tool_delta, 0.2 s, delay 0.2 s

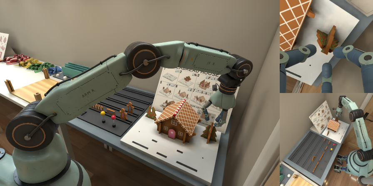R 329 440 550, -6 100 4, 86 7 -51, 30, tips 0 -27 147, 17 12 146, -18 12 145. Base. Camera 573, 0 49 87, 100 -1 0

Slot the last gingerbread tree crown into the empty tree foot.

R501444467500500496513t500497500i508503501m493503501 B500500500
